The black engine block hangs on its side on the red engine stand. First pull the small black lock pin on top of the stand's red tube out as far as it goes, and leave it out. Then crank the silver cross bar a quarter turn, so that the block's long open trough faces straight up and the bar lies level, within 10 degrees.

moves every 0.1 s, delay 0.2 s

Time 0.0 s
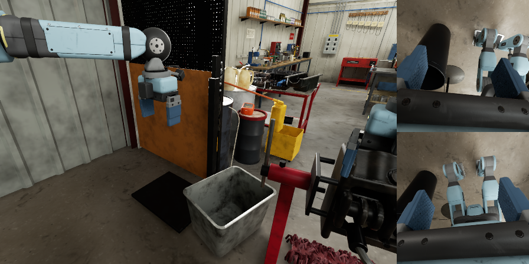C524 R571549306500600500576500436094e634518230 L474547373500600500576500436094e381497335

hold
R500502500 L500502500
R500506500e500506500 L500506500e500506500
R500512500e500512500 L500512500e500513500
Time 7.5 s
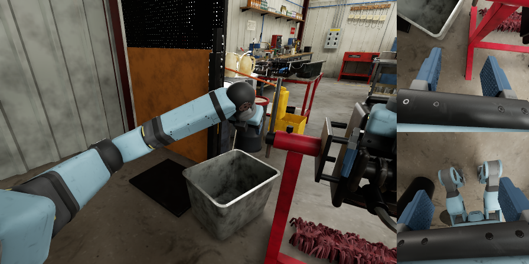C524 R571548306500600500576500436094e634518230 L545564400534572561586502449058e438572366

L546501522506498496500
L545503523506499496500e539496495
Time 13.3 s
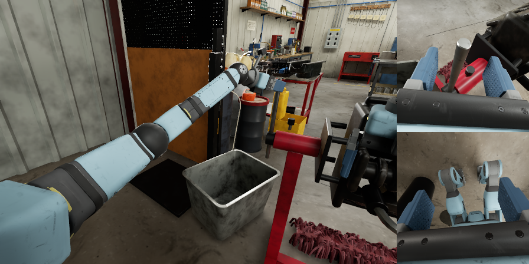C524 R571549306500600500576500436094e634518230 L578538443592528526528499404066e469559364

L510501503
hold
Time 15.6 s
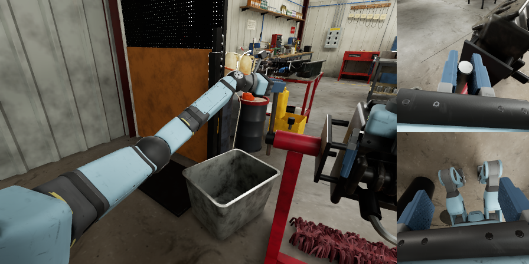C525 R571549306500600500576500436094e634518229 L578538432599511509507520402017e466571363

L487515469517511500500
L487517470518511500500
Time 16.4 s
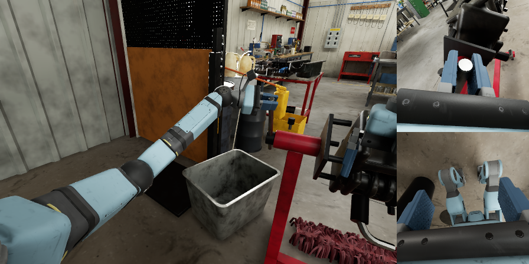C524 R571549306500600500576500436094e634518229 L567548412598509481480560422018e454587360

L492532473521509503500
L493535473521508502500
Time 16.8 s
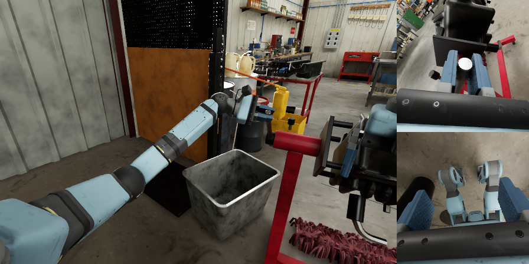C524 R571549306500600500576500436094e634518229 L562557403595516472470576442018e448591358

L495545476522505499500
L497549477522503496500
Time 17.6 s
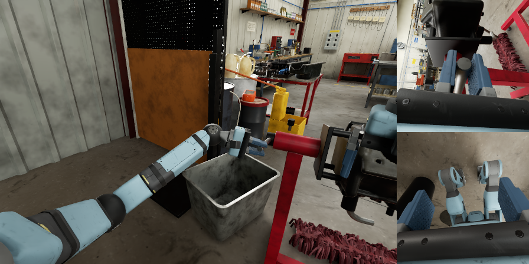C524 R571548306500600500576500436094e635519231 L556583393596517477480598492020e436609349

L506547496511501498500
L506538497507500500500
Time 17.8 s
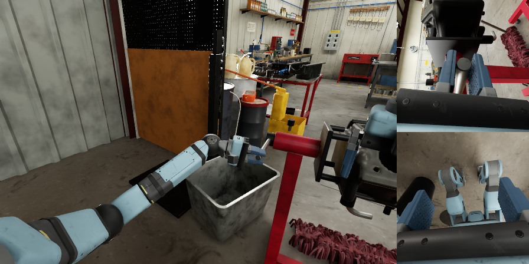C524 R571548306500600501576500436094e635519231 L556590392597514479486599503021e436614345

L507530498505500501500
hold
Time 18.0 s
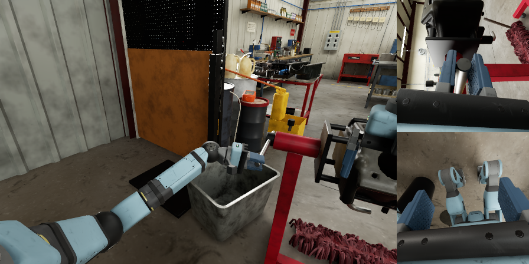C524 R571548306500600501576500436094e635519231 L556594391597513479489599509020e436617342

hold
L503512499502500501515
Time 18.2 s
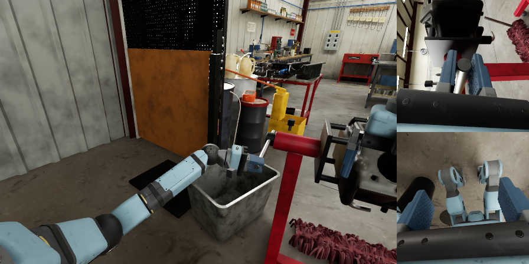C524 R571548306500600501576500436094e635519231 L556596391597512480490599511020e436618341

L501502499500500500540
L500495500
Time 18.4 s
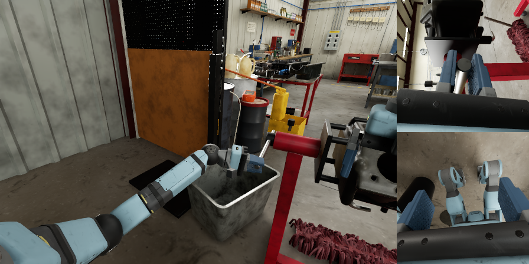C524 R571548306500600501576500436094e635519231 L556596391597513480490599511020e436618341

hold
hold
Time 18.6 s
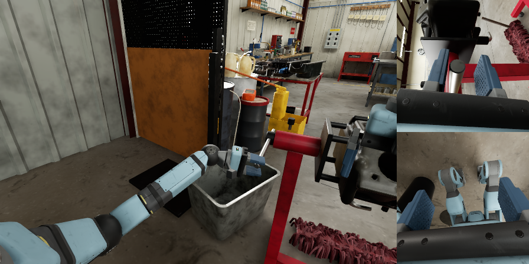C525 R571549306500600500576500436094e634518229 L555597390597513479488599509050e434618340

L499501501500500500534
L495500502
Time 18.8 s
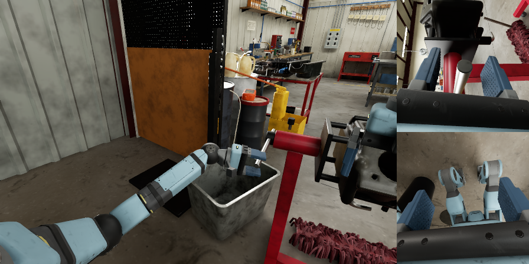C524 R571548306500600500576500436094e634518230 L555595390597513480489599510060e435618341

L489498502e490498501
L480497504e482497500
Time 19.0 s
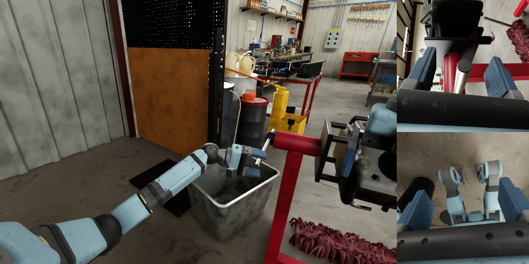C524 R571548306500600500576500436094e634518229 L555596390597513480489599510081e434618340

L471495506e477497499
L463491508e472496498
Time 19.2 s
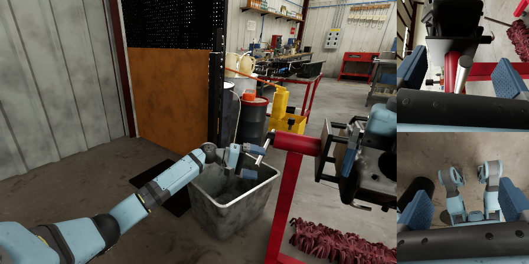C524 R571548306500600500576500436094e634518230 L553595391597513480489599511094e432617341

L460487508e470494498
L463487507e473492499
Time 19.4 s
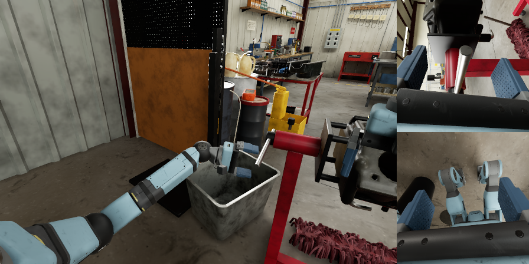C524 R571548306500600500576500436094e634518230 L546594392597513480489599510094e427617340

L470487506e478493499
L480489505e486495500
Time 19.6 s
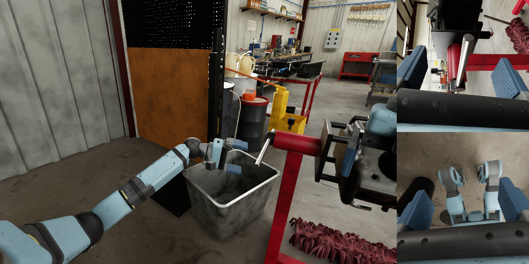C524 R571548306500600500576500436094e634518230 L537591394597513480489599510094e421615340

L488493503e492497500
L495497501e496498500
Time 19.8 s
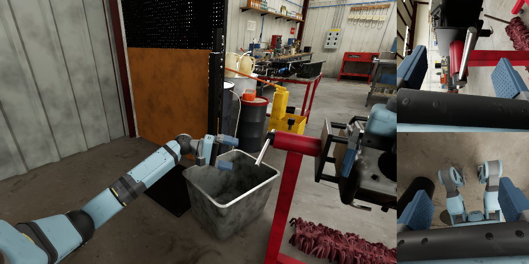C524 R571548306500600500576500436094e634518230 L532589395597513480489599510094e416613340

hold
hold
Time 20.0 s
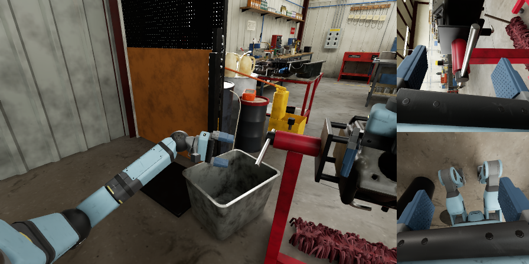C524 R571548306500600500576500436094e634518230 L527586396597513480489599511094e414612340

hold
L500501500
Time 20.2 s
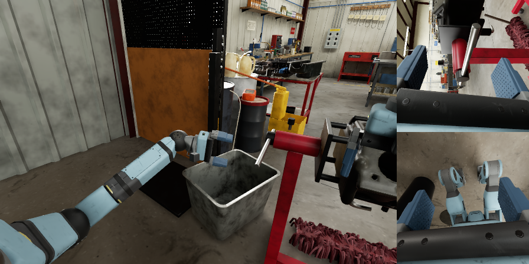C524 R571548306500600500576500436094e634518230 L527586396597513480489599511094e413612340

hold
L500501500
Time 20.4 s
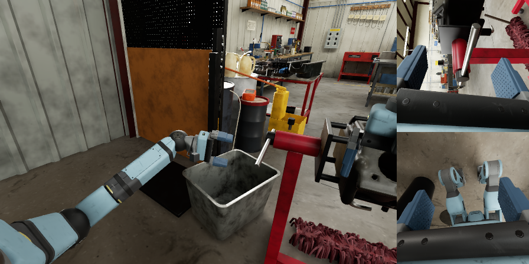C524 R571548306500600500576500436094e634518230 L527586396597513480489599510094e413612340

L500501500
hold
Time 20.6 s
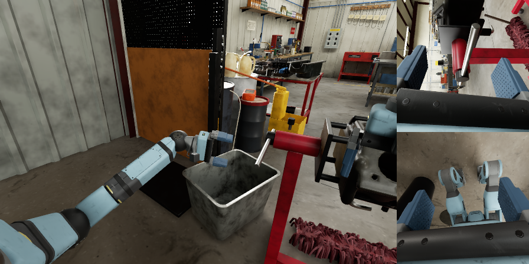C524 R571548306500600500576500436094e634518230 L527586396597513480489599510094e413612340

hold
hold
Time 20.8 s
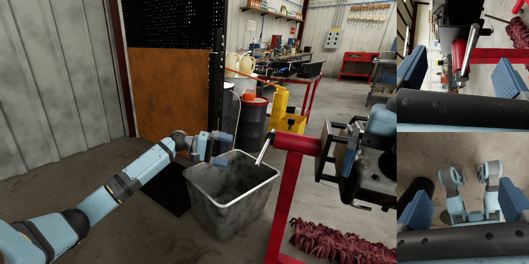C524 R571548306500600500576500436094e634518230 L527586396597513480489599510094e413612340

done
